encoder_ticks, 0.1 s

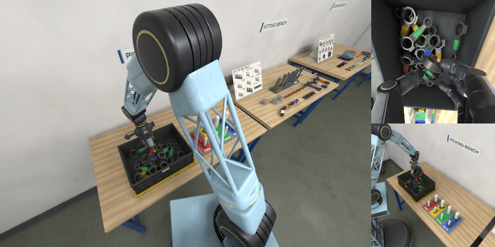R joints -38 28 -1 114 -5 40 16, 531 336 969, 1 -7 -100, 91 42 -2, 59, tips 0 -34 175, 30 22 175, 0 48 179, -30 25 175. Torso joints 518. Base. Camera 19 192 1669, 67 -10 -73, -15 -99 0
1610,2361,2031,3349,1994,2506,2231,59,0,-34,175,30,22,175,0,48,179,-30,25,175,518,0,0,2048

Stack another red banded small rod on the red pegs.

1630,2363,2044,3366,1998,2465,2194,67,0,-39,175,30,30,176,0,52,179,-30,32,176,518,0,0,2048
